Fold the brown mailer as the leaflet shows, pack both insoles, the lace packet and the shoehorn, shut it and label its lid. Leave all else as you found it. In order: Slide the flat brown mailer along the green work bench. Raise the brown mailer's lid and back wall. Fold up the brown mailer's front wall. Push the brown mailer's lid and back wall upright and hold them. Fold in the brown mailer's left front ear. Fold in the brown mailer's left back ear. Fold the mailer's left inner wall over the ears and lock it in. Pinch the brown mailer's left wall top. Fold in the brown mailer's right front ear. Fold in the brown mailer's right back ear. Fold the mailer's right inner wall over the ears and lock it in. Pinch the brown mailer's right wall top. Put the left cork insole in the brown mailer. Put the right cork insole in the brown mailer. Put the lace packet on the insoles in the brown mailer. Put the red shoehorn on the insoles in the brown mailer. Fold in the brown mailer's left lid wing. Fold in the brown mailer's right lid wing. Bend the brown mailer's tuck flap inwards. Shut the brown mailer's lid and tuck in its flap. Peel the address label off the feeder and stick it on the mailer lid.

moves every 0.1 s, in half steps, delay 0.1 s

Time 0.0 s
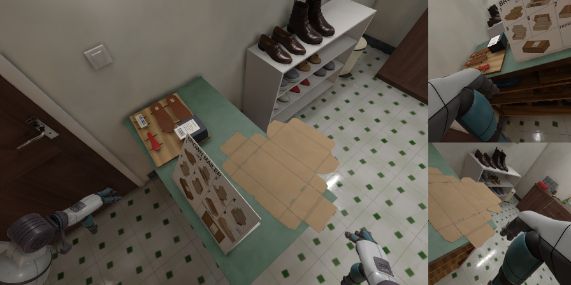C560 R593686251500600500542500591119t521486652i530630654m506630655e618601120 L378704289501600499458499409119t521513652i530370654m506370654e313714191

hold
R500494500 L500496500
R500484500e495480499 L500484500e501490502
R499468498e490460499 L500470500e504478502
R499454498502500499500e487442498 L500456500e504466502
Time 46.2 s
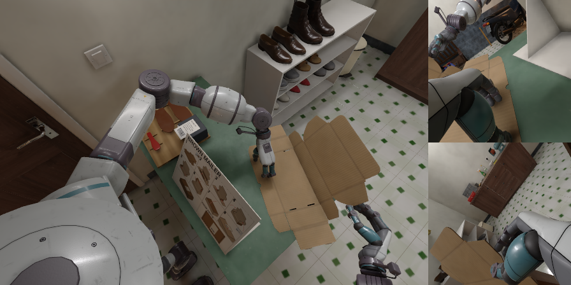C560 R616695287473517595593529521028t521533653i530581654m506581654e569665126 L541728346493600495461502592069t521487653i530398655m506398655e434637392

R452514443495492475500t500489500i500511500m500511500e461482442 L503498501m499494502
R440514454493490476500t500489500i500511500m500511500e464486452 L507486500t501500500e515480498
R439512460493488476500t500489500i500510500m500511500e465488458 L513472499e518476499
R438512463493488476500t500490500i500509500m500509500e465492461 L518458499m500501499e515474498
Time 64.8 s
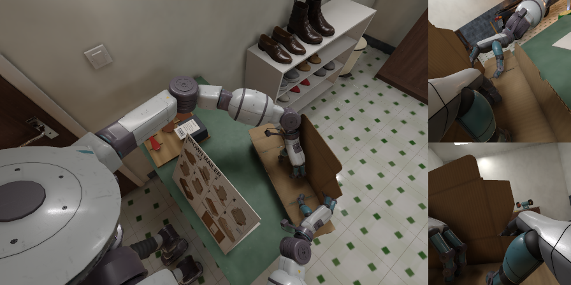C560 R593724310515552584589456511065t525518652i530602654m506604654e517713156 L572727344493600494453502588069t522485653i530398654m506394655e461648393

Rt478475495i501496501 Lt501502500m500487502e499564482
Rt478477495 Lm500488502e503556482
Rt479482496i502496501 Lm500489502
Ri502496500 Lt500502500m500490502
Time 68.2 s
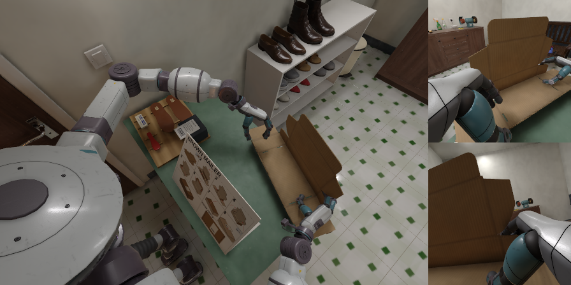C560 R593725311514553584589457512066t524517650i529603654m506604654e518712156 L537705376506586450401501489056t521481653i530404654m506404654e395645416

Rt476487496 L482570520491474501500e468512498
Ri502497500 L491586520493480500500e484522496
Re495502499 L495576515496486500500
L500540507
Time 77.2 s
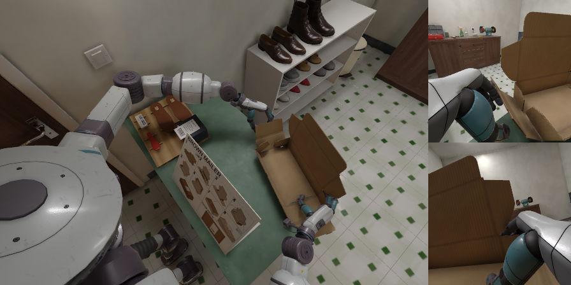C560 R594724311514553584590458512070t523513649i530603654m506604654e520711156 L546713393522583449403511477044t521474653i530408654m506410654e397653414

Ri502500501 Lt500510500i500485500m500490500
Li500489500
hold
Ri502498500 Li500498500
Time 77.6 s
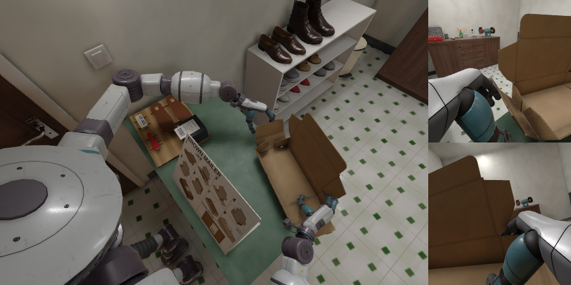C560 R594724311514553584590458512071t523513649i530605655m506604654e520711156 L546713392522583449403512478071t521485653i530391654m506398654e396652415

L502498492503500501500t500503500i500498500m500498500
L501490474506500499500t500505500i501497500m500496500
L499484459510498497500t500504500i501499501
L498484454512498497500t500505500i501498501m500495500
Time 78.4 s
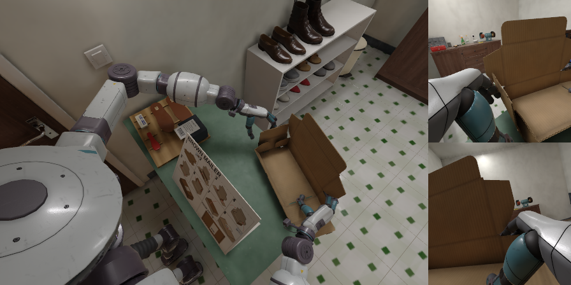C560 R594724311514553584590458512070t523513649i530604655m506604654e520711156 L545709381526588460404518477086t521494653i530386655m506390654e395645416

L506502443519494496500t500503500i500498500m500497500e511520496
R501526502 L508508447521492497500t500505500i500495500m500494500
L511512452521488497500t501507500i501492500m500492500
R498526501 L511516456522484498500i501492500
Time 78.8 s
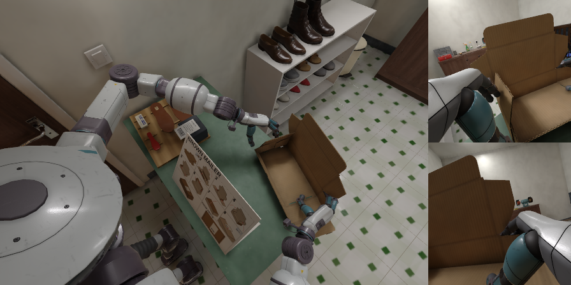C560 R594725311514553584590458512069t523513649i530602654m506604654e520711156 L545708371530591473406523476096t521500653i529382654m506384654e396648415

R498528501i502500501 L513520464521484499500t500501500i502498500m500499500
L516516476517490501500i502502500
Rt472489496 L521514488513494502500t500497500i501504500m500503500
L524510497511498503500t501500500i501506500m500505500
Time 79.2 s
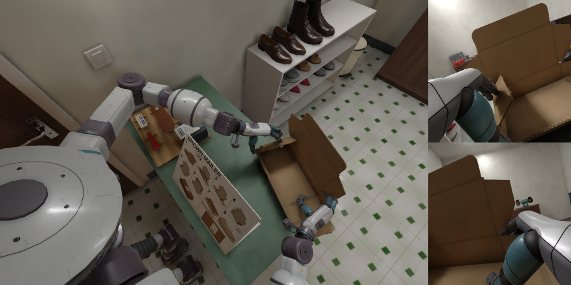C560 R593725311514553584590458512069t524515649i530605655m506604654e520711156 L547710365533594489409529470107t521505653i529376654m506380655e401657413

Ri502497500 L524512502509500504500t501500500i501508500m500505500
Rt472489495i502496500 L524514504509500507500m500505500
L520522502511500514500i501506500m500505500
L517528501515500521500i500506500m500505500e554480496
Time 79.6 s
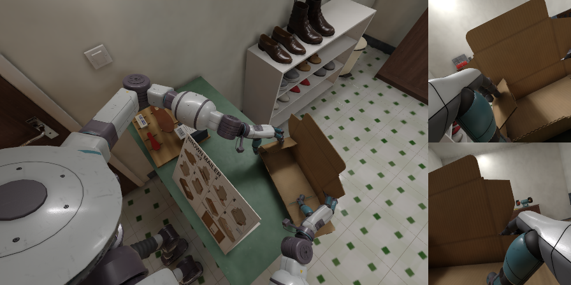C560 R593725311514553584590458512069t524515650i530605654m506604654e519712156 L551711365532594495409530470100t522505653i530384654m506385654e406658412

L513528502512500521500t500488502i500507501m500502500
L507522503508498514500t500477502i499513501m500504500
Ri502497501 Lt501469501i500517501m500506500
hold
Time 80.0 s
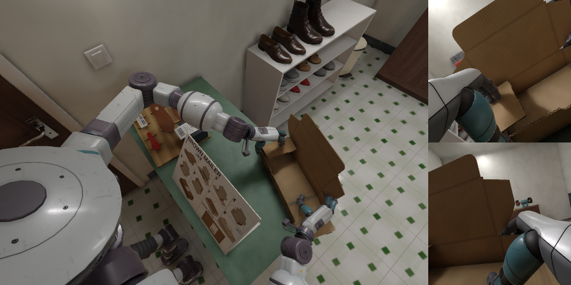C560 R593725311514553584590458511068t524515649i530604654m506604654e519712156 L553713365524597503407524472085t522496654i530393655m506389654e414655412

Lt501479498i500513499m500512500
Rt472488496i502496500 Lt500483499i500511499m500510500
L506518506497502507500t500485499i500508499
R501528502 L502518511498514508500t500490499i500501500m500504500
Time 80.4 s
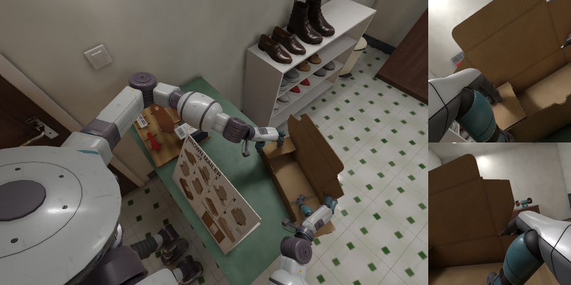C560 R593725311515553584590457511068t523515649i530604655m506604654e519712156 L552713365524597504407524472071t522489655i530401655m506393654e414655412

L495516515499528510500t500498499i500495500m500501500
L491514520499534510500t498507499i500487500m500495501
L493512520499536510500t497504499i500493500m500500501
L494512517498538508500t499506499i500492499m500497501e490452511
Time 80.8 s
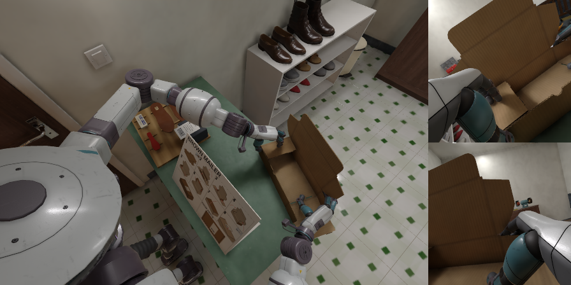C560 R593725310515553584590457511068t523515650i530603655m506604654e519712156 L551713366522597501403522486075t523489654i530395655m506392654e410651413

Ri501498499 L498512515499538505500i500497500e492452510
L499512514498538501500t500502500i500499500m501498501e501452506
Rt473488496 L503510512498538501500t500498500i500503500m501502501e505456504
L504510511500538500500t500495500i500502500m501501500e511460503
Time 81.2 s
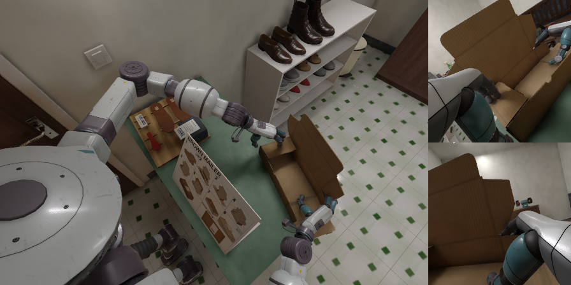C560 R593725311514553584590458511067t523516650i530602654m506604654e519712156 L550713369521598497403521511086t521495653i530388655m505388654e408643415

L506510510499538498500t500489500i500504500m501504500e510474501
Rt473488496i502499501 L510510513498536497500t501482500i500510501m501507500e506508499
Rt473488496i502499501 L512508512498536497500t501479499i500513500m501509500e506544494
L512508509496538498500t501478497i500516499m500511499e508566490
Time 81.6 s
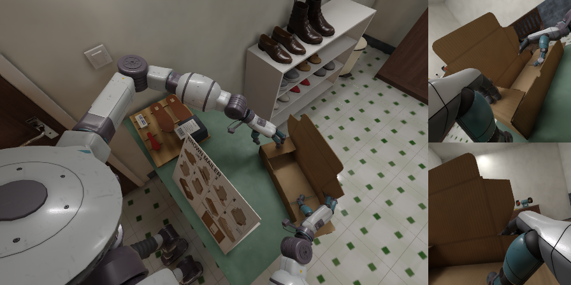C560 R593725310514553584590458512067t524516650i530603654m506604654e519712156 L550713370523597492410524535070t522484653i530394655m506391654e409638415

Ri501499500 L511508507493538497500t501484497i500514498m500511499e513570487
L515508505491540493500t499513501i500499500m500504501e523568484
L516510504491540493500t499515502i500499500m500504501
L519510505491540493500t499512502i500497501
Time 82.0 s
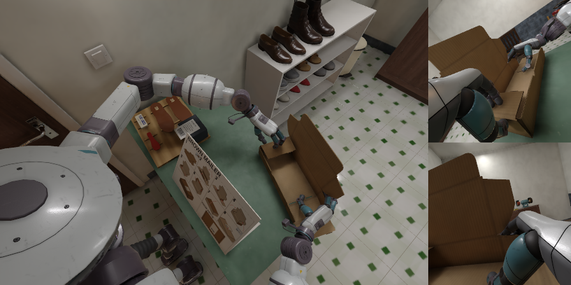C560 R593725310514553584590458512067t524516650i530604655m506604654e519712156 L552713371523596483423529557040t523466651i529408654m506404653e411651413

L521510504490540494500t499500501i500501500m500500501
L522512501492540495500t500497500i500504500m500502501
L522512501493540497500i500502500m500500501
L522516498500538500500t501490498i500506499m500503499e575508474
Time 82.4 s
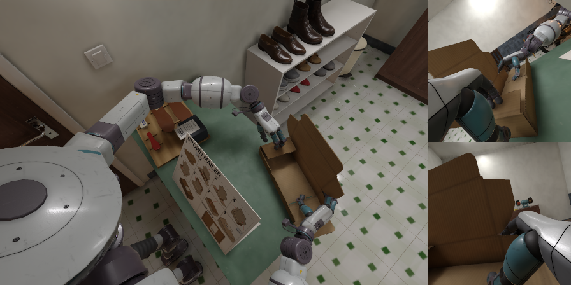C560 R593725310514553584590457512067t524516650i530604654m506604654e519712156 L555713370522593471443536573050t521476653i530406655m506406654e420661409

L521522497508536505500t501481497i500512498m500506499e579492476
L519524493518530510500t502475494i500516497m500508498e574476479
L516528492525524515500t501487497i500508498m500505499e563472481
Rt474488496 L514524492532516514500t500495500i500502500m500503500e549460489
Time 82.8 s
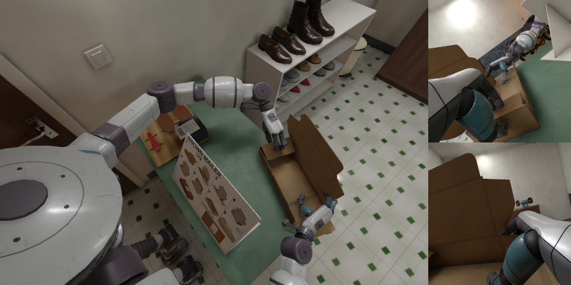C560 R593725310514553584590457512067t524516650i530604654m506604654e519712156 L557716370513595471461532586028t522463651i529417653m506412653e434661404

Ri502498501 L513526490535510516500t498501501i500499501m500501501e544454492
L511524491537506515500t499495500i500500501m500501501e536450495
L509520492539504514500t500493498i500503499
Ri502497500 L507516496539502514500t500489497i500504499
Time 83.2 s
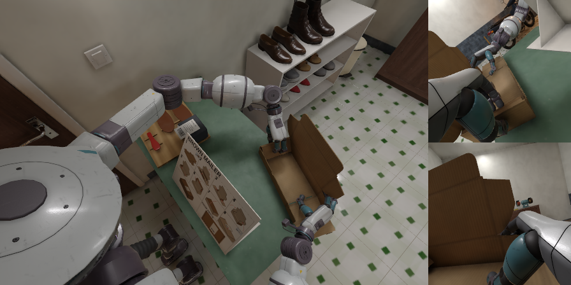C560 R593725310514553584590457512068t524516650i530604655m506604654e519712156 L558719369502600493467507594028t522464652i530417654m506414653e443652403

L506518494539502514500t500486497i500508499m500505499
Ri502497500 L508520493539504514500m500505499
Ri502497500 L508522493538504512500t501486496i500506499m500505499
L507520496526504508500t501484496i500506499m500504500e533472485
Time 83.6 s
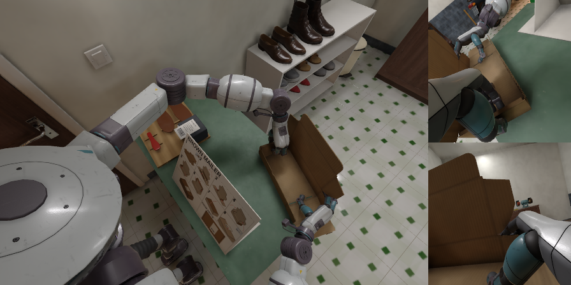C560 R593725310514553584590457512067t524516650i530604655m506604654e519712156 L558721370493598520469479593019t522460652i530422653m506419653e450643401

L504520500t501482495m500504500
Lt500483495i500504500m500503500
Lt500486496i500501500m500501500
Lt500490497i500498501m500499501
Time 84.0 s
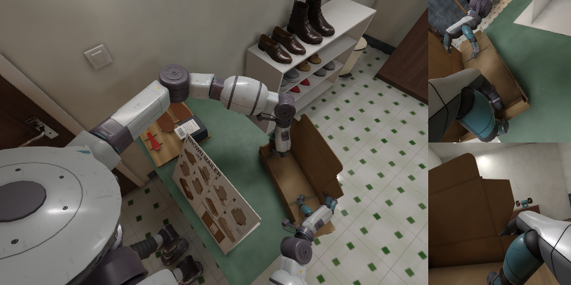C560 R593725310514553584590457511067t524516650i530603655m506604654e519712156 L559721369491595530471468590020t523463653i530424652m506421653e453639399

Lt500484496i500504499m500502500
L503514505t501477492i500510497m500505498
L502510503t501476492
Ri501498499 L502508503499500503500t502475492i500512497m500507498
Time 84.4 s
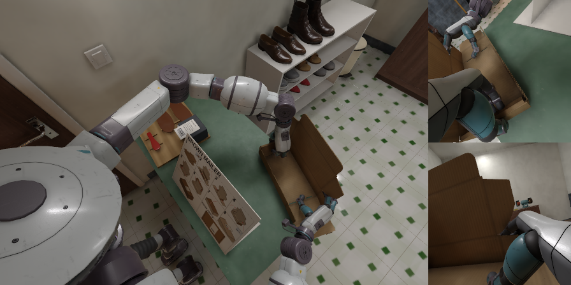C560 R593725310514553584590457511067t524516650i530603655m506604654e519712156 L559721370491595531471468590021t523463652i530423653m506419653e453639399

hold
Rt475489496
hold
Ri501499501 L504508502
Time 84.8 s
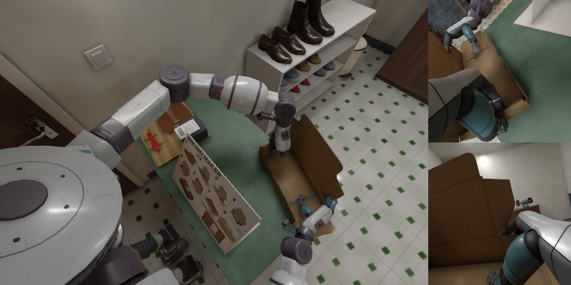C560 R593725310514553584590458512067t524516650i530602654m506604654e519712156 L558721370490595530471469590020t523461652i530423653m505420653e453639399

L504506502
Ri501499501 L504506502498500501500
Rt475488496
L503506501
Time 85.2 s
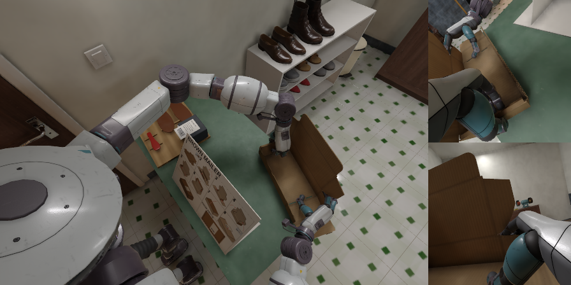C560 R593725311514553584590457512067t524516649i530604655m506604654e519712156 L558721370490595529471469590018t523461652i530424653m505421653e453639399

hold
hold
Rt475488497
hold
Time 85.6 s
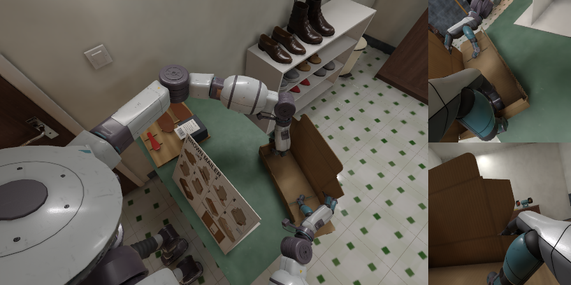C560 R593725311514553584590457512068t524516649i530604655m506604654e519712156 L558721370490595529470469590016t523459652i530425653m505422653e453640399

Ri502498500 L503506501489502497500
L501504506474502492500
L499502510465500488500
L498504513462500488500t501477492i499513496m501505499
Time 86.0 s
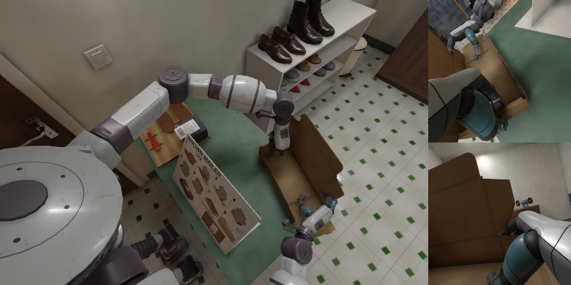C560 R593725310514553584590457512067t524516650i530603655m506604654e519712156 L558721370492597522470476593014t523458652i530425653m506424652e451642400

L500504512465500488500t501479493
L501504509469500491500i500514495m500506499e477536504
L503502505474502492500t502482494i500514495m500506498e485526502
L504502502481502495500t502483494i500512496m500505499
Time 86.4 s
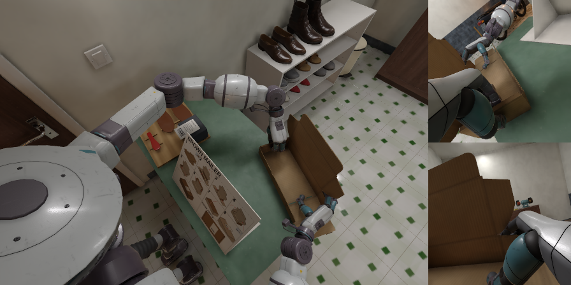C560 R593725310514553584590457512067t524516650i530603655m506604654e519712156 L558721372500600500469500595004t522452650i529428653m506427652e444651403

L504504500488500496500i500513495
Lt502482494m500505498
Li500514495m500505498
hold
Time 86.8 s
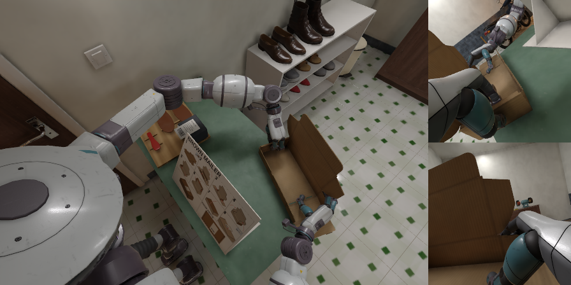C560 R593725310514553584590457512067t524516650i530603655m506604654e519712156 L558721372503600491469509595004t523452651i530428653m506427653e442654403

hold
L505510497505502504500
L505514497512502504500
L506518494516500507500
L506524494516500507500
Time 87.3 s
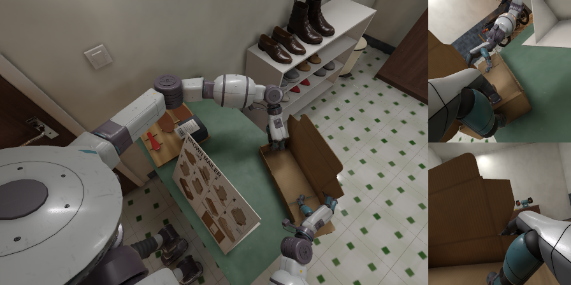C560 R593725310514553584590457512067t524516650i530603655m506604654e519712156 L558721372501600495470505595004t523452651i531428653m506427653e444652402

L505528497515500505500
Rt475488496 L505532497515502505500t501481492i499512495
L505536497515502505500
Ri501498499 L505538497513502506500
